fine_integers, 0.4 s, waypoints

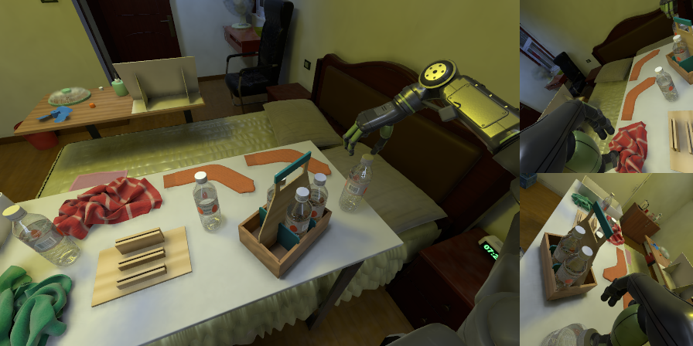R 472 -469 1059, 5 1 -100, 38 93 3, 48, tips 15 15 125, 24 78 126, 6 78 125, -10 41 66, -21 39 60. L 563 340 1219, 9 -9 -99, -62 78 -12, 23, tips 15 -28 124, 24 -65 126, 6 -66 126, -10 -41 66, -22 -39 59. Base. Camera 101 -29 1433, 69 -25 -68, -34 -94 0
47159,-46877,105867,5962,30348,254,4839,1452,1496,12469,2369,7844,12564,591,7827,12513,-971,4067,6649,-2100,3871,6000,56258,34049,121879,-10164,29137,-1776,2285,1494,-2801,12405,2398,-6547,12558,649,-6626,12552,-975,-4070,6567,-2163,-3886,5945,0,0,0

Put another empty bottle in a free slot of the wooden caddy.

47653,-49258,105084,7186,30608,156,4850,1461,1465,12464,2363,7879,12552,586,7904,12507,-975,4070,6588,-2075,3864,6003,56276,34050,121880,-10165,29143,-1806,2294,1487,-2792,12405,2400,-6542,12560,642,-6640,12504,-977,-4077,6548,-2143,-3878,5941,7,5,3
